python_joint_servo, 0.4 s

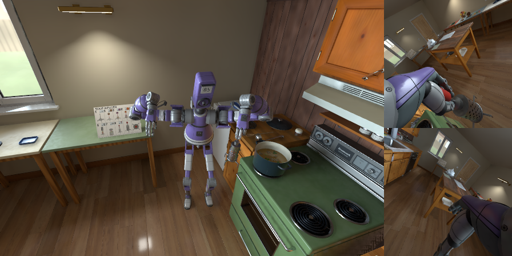R joints 145 87 -64 132 95 -96 45, 359 -308 383, 17 0 -98, 98 0 17, 96, tips 15 -12 123, 21 106 124, 4 106 125, -13 107 122. L joints 154 61 -82 107 99 -92 36, 451 218 420, 0 0 -100, -97 26 0, 7, tips 15 -31 124, 24 -54 125, 6 -53 125, -11 -43 56. Torso joints 427. Base. Camera 1353 -41 1039, -85 -2 -53, -3 100 2
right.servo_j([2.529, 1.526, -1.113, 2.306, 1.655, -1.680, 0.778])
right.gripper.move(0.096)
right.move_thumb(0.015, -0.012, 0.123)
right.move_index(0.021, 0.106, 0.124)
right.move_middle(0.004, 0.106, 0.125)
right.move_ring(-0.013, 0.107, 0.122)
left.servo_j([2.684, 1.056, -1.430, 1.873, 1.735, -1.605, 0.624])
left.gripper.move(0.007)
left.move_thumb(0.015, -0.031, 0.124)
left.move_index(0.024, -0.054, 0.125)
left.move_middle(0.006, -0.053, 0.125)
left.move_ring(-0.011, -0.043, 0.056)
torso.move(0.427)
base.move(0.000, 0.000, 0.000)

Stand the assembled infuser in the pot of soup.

right.servo_j([2.531, 1.526, -1.111, 2.310, 1.657, -1.682, 0.782])
left.servo_j([2.689, 1.056, -1.426, 1.867, 1.740, -1.613, 0.621])
left.gripper.move(0.000)
left.move_thumb(0.014, -0.045, 0.120)
left.move_index(0.022, -0.048, 0.123)
left.move_middle(0.005, -0.042, 0.118)
base.move(-0.003, 0.053, 0.146)
